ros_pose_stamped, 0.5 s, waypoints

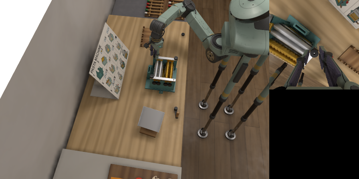R 621 55 146, 0 0 -100, 61 -79 0, 31. Base. Camera 561 1107 1387, 10 -52 -85, -99 -16 -2
pose: {position: {x: 0.6210, y: 0.0552, z: 0.1456}, orientation: {x: 0.946, y: 0.324, z: -0.001, w: 0.000}}
gripper: {position: 0.0312}
base: {forward: 0.0000, left: 0.0000, turn_left: 0.000}

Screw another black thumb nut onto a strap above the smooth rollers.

pose: {position: {x: 0.6205, y: 0.0546, z: 0.1453}, orientation: {x: 0.600, y: 0.800, z: 0.000, w: 0.000}}
base: {forward: 0.0001, left: 0.0002, turn_left: 0.000}
